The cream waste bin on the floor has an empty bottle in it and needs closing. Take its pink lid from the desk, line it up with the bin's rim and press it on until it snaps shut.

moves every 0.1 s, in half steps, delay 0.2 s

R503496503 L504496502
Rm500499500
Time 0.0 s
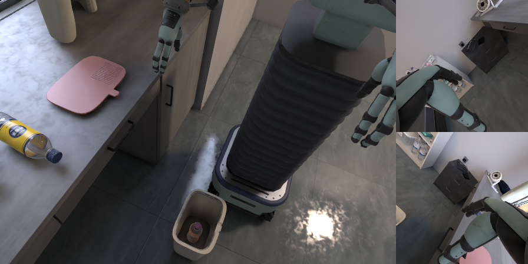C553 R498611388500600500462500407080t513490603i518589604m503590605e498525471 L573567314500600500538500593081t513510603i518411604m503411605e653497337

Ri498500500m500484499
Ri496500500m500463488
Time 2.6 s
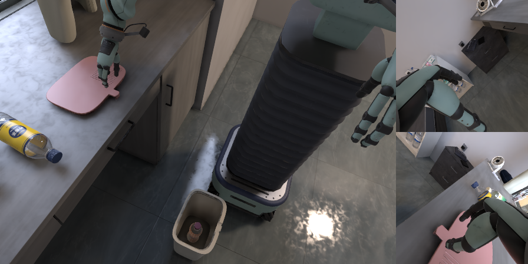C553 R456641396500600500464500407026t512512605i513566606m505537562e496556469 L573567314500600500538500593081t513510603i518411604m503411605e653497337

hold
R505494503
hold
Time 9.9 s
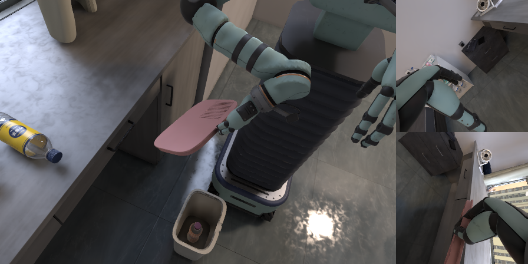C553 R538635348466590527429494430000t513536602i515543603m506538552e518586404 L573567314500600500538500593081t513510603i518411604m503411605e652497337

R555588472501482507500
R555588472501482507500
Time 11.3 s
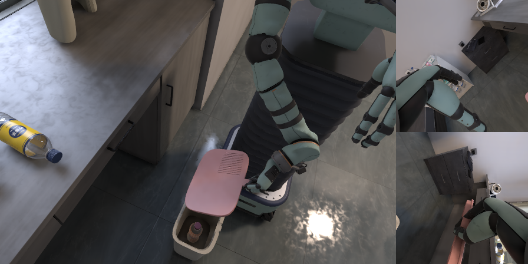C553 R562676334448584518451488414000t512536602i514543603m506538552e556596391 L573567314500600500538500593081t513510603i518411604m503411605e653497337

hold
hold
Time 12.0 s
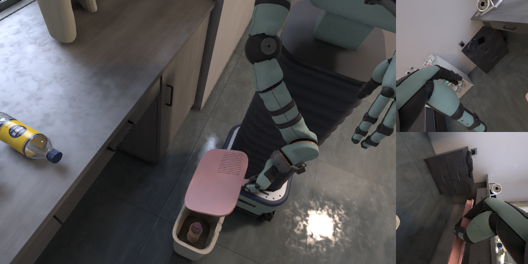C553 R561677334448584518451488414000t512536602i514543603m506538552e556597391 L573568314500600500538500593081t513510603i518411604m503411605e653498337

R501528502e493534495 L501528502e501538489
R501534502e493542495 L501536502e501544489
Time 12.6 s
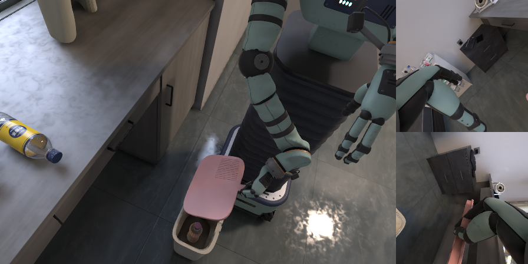C553 R561691334448584518451488414000t512536602i514543603m506538552e555609389 L573581314500600500538500593081t513510603i518411604m503411605e653512333

R500540503e490550495 L501542502e498546486
R500540503t500516492e490548495 L500540503e497546487
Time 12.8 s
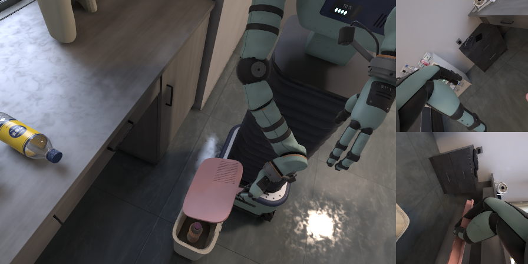C553 R562695334448584519451489413000t512536602i514543603m506538552e555612389 L573585314500600500538500593081t513510603i518411604m503411605e652514332

R500536503e486546493 L500536503502500499500e498544486
R501536502e486548493 L501538502e498544486
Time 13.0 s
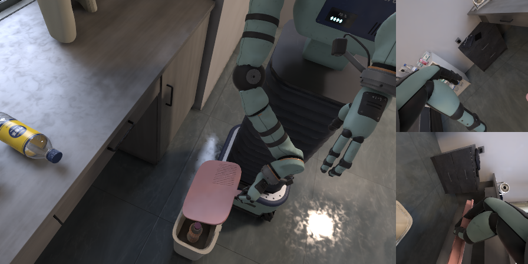C553 R561701335448583519451489413000t512536602i514543603m506538552e553620388 L573591314500600500538500593081t513510603i518411604m503411605e652522330

R501538502i503485493e488550492 L501540502e498546486
R501540502e488550492 L501540502e497546484
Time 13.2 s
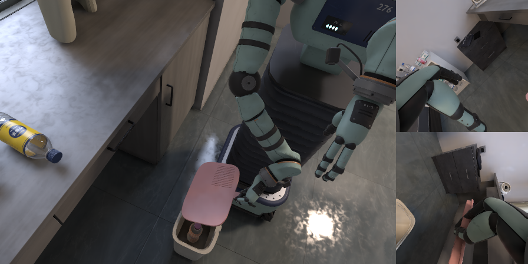C553 R562705335448584519451490413000t511536602i514543603m506538552e551626388 L573596314500600501538499593081t513510603i518411604m503411605e652526328

R501542502e489552493 L501542502e497548484
R500538503i503484492e486552493 L500540503e497546484
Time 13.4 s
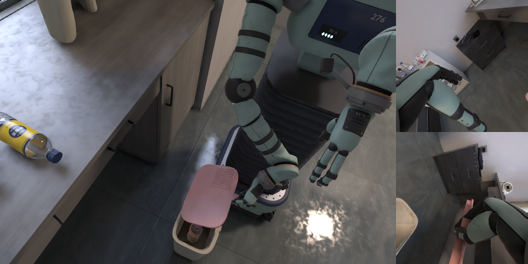C553 R562710335448584519451489413000t511536602i514543603m506538552e549632387 L573601313501600501538499593081t513510603i518411604m503411605e652531327

R500538503e486552493 L500540503e496546483
R500538503e488552492 L500538503e497546484
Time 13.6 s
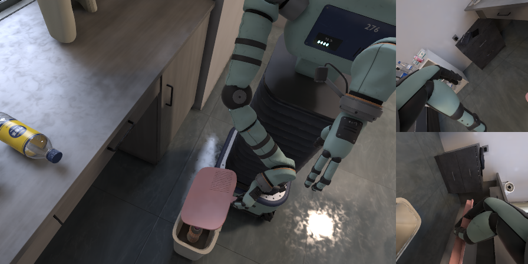C553 R562715335448584519451490413000t511536602i514543603m506538552e548638386 L573606313500600501538499593081t513510603i518411604m503411605e652536325

R501540502e488554492 L501538502e497546484
R501542502e489556493 L501540502e496546483
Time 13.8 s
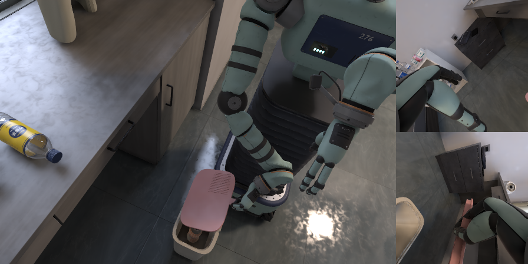C553 R562720335448584519451489413000t511537602i515543603m505538552e546644385 L573611313500600501538499593081t513510603i518411604m503411605e651541323

R500538500e486556493 L501540502e496548483
R500536500e485556492 L501538502e496546483
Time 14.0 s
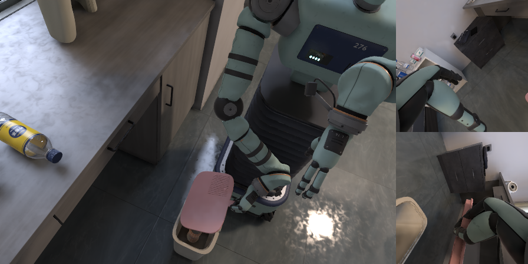C553 R562725335448584519451490413000t511537602i515543603m505538552e545650385 L573616313500600501538499593081t513510603i518411604m503411605e651546322

R501538502t502516492e486558493 L501538502e496548483
R500538503e486558493 L500538503e496548483
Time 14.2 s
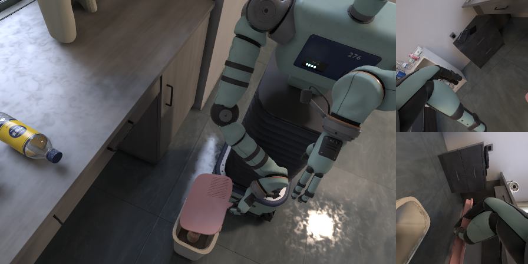C553 R562728335449584519451490413000t511537602i515543603m505538552e544653384 L573619313500600501538499593081t513510603i518411604m503411605e651548321

R500538503e488558495 L500536503e496546483
R501538502e489558496 L500538503e496546483
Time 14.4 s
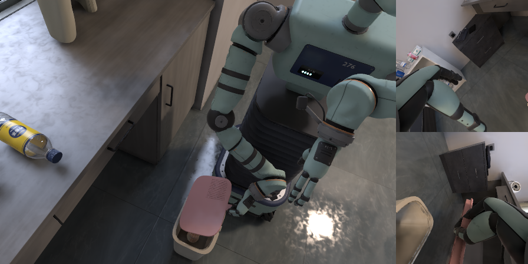C553 R562733335449584519451490413000t511537602i515543603m505538552e542660384 L573624313501600501538499593081t513510603i518411604m503411605e651553319

R501536502e488560495 L503538503e496546483
R500538500e488562495 L501536502e496546483
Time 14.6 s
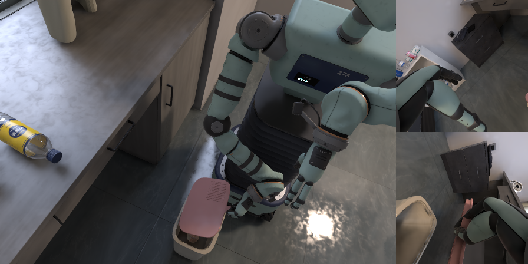C553 R562739335449584519451490413000t511537602i515543603m505538552e540670383 L573629313500600501538499593081t513510603i518411604m503411605e650560317

R500538500e489564496 L500536503e496546483
R498536501e487564498 L500536503e494546484
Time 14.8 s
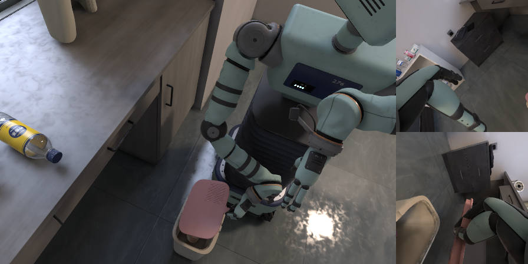C553 R562743335449584519451490413000t511537602i515543603m505538552e538677383 L573634313500600501538499593081t513510603i518411604m503411605e650565315

R498534501e487564498 L503536503e497546484
R500530500e489564499 L503530503e498544486
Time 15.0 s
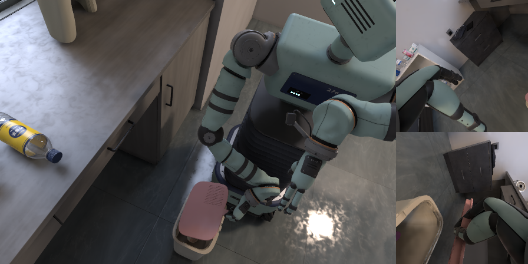C553 R562747335449584519451490413000t511537602i515543603m505538552e536684383 L573638313500600501538499593081t513510603i518411604m503411605e649569314

R500522500498500501500e487564500 L501522504e498540488
R500514500e490552501 L501514504498500501500e499530493
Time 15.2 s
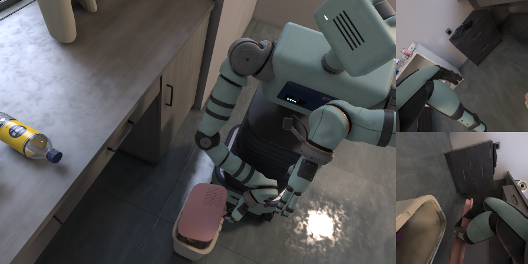C553 R561751335449584519451490413000t511537602i515543603m505538552e535691383 L573642313500600501538499593081t513510603i518411604m503411605e649574312

R500506500e497528500 L501504504e499516496
R500498500500500503500e502506496 Le499504498
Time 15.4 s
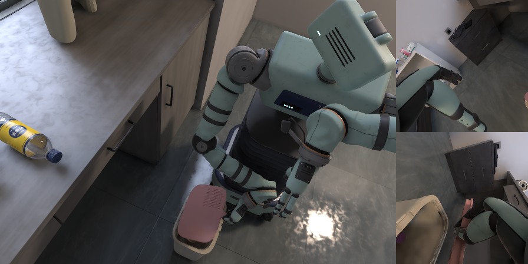C553 R561753334449584518451489413000t511537602i515543603m505538552e534698384 L573644314500600501538499593081t513510603i518411604m503411605e650577312

L502498506
hold
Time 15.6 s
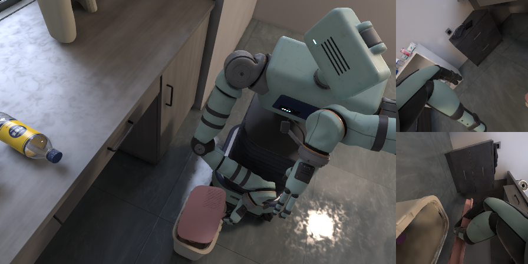C553 R561753334449584518451489413000t511537602i515543603m505538552e533699384 L573644314500600500538500593081t513510603i518411604m503411605e650577312

L502502499
hold
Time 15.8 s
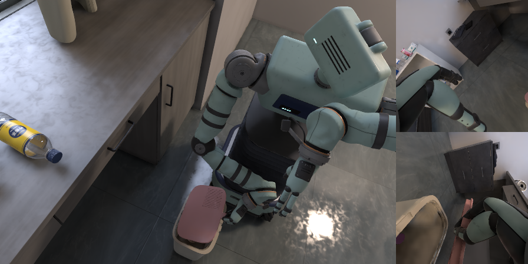C553 R561753334448583518451488413000t511537602i515543603m505538552e534699384 L573643314500600500538500593081t513510603i518411604m503411605e650576312

R501502502
R497514503500502500500
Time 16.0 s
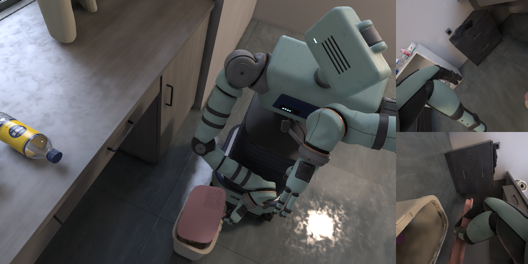C553 R561753334448583518451488413000t511537602i515543603m505538552e534699384 L573644314500600500538500593081t513510603i518411604m503411605e650577312

R494528502500506500500
R493540504502508499500
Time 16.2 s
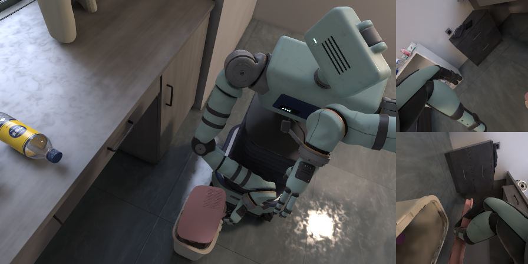C553 R561755334448583519451489414000t511537602i515543603m505538552e534699383 L573644314500600500538500593081t513510603i518411604m503411605e650577312

R493546504503508497500
R495542504
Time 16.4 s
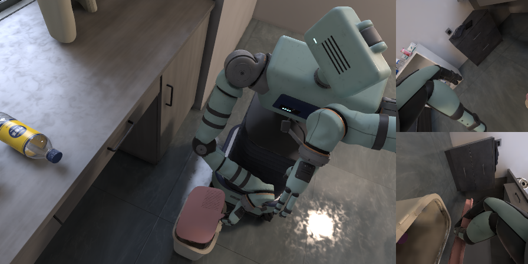C553 R560759334449583521448489415000t511537602i515543603m505538552e535699383 L573644314500600500538500593081t513510603i518411604m503411605e650577312

R498530501
R501514502
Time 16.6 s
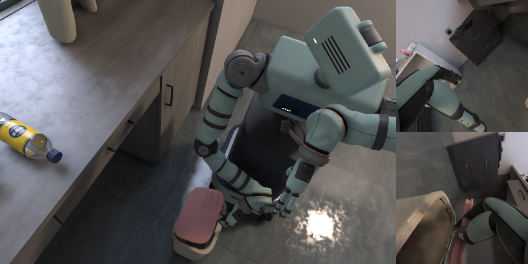C553 R559765335450583523446490416000t511537602i515543603m505538552e537699382 L573644314500600500538500593081t513510603i518411604m503411605e650577312

R501502502
Ri502485493
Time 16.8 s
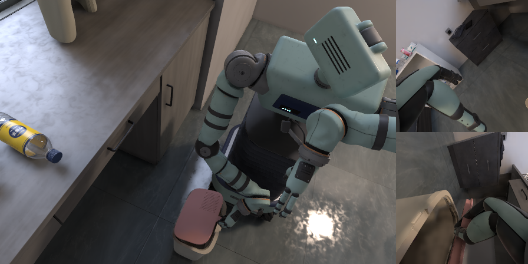C553 R559767335450584522446490416000t511537602i515543603m505538552e537699381 L573644314500600500538500593081t513510603i518411604m503411605e650577312

hold
Re499494490
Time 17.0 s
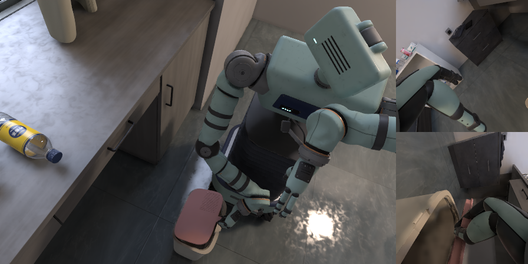C553 R559767335450584522446490416000t511537602i515543603m505538552e537699381 L573644314500600500538500593081t513510603i518411604m503411605e650577312

R498506501t502517493
R498516501
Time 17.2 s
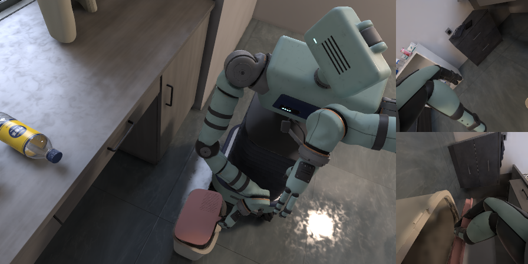C553 R559767335450584522446490416000t511537602i515543604m505538552e537698381 L573644314500600500538500593081t513510603i518411604m503411605e650577312

R503518500i502484492
R507518499t503517492
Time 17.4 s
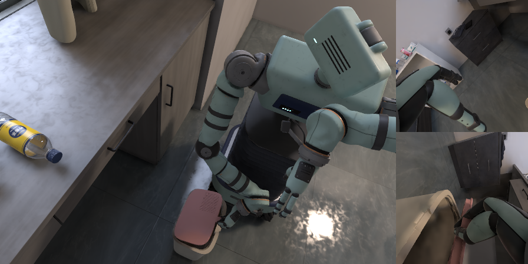C553 R559768335450584522446490416000t511537602i515543604m505539552e537698380 L573644314500600500538500593081t513510603i518411604m503411605e650577312

R509518498
R507516499
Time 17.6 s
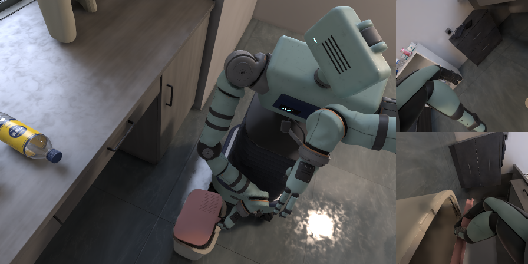C553 R560771334450584522446490416000t511537602i515543604m506538552e540698379 L573644314500600500538500593081t513510603i518411604m503411605e650577312

R508516501
R507516499
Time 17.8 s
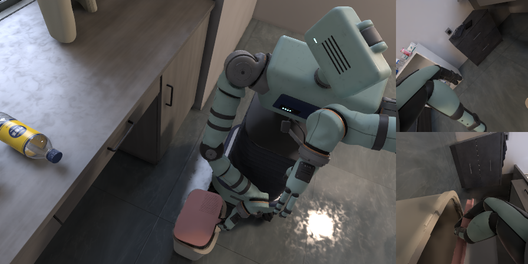C553 R561773334450583522446490416000t511537602i515543604m506538552e541698379 L573644314500600500538500593081t513510603i518411604m503411605e650577312

R507516499
R504516499
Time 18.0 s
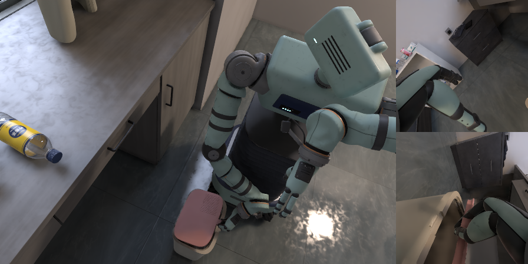C553 R562776334450583522446490416000t511537602i515543604m506538552e545698378 L573644314500600500538500593081t513510603i518411604m503411605e650577312

R504516499
R504514499
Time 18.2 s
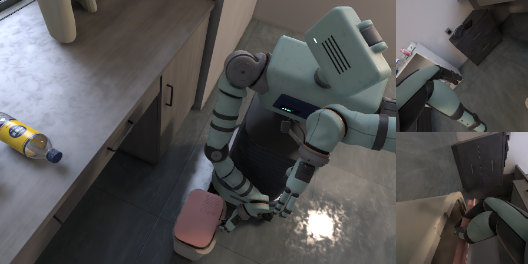C553 R562777334450583522446490416000t511537602i515543604m506538552e546698378 L573644314500600500538500593081t513510603i518411604m503411605e650577312

hold
R501498502
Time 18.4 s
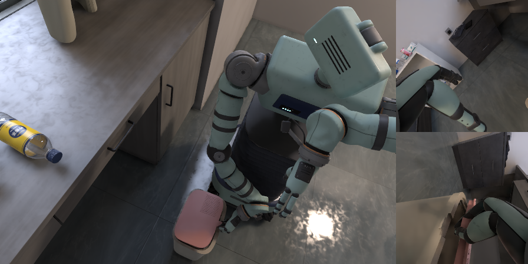C553 R563780333450583522446490416000t511537602i515543604m506538552e549698377 L573644314500600500538500593081t513510603i518411604m503411605e650577312

hold
Rt505517492
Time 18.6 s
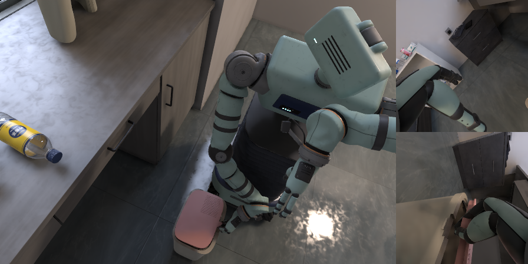C553 R563780333450583522446490416000t511537602i515543604m506538552e549698377 L573644314500600500538500593081t513510603i518411604m503411605e650577312

Rt503513494i502487494
Rt501505498i500496498
Rt500499500i500501500
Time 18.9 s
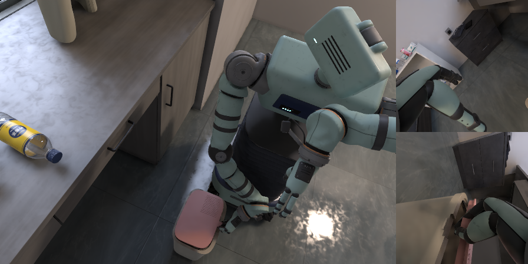C553 R563780333450584522446490416000t511537602i515543604m506538552e549698377 L573644314500600500538500593081t513510603i518411604m503411605e650577312

Rt500499500i500501500
Rt500499500i500501500
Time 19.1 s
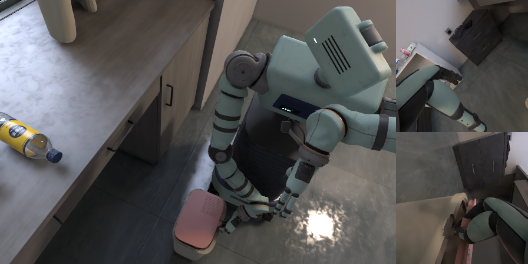C553 R563780333450584522446490416000t511536603i514544604m506538552e549698377 L573644314500600500538500593081t513510603i518411604m503411605e650577312

Rt500498500i500502500
Rt501494500i500506500m500500501
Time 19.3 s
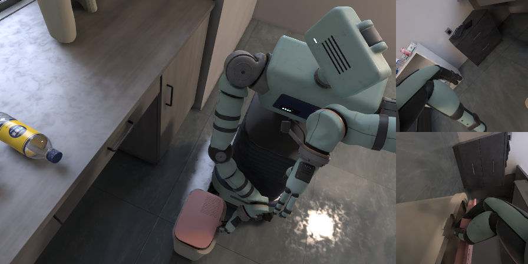C553 R563780333450584522446490416000t510534603i514545604m506538552e549698377 L573644314500600500538500593081t513510603i518411604m503411605e650577312

Rt501484501i499516501m500497504
Rt502483501i499518501m500497505
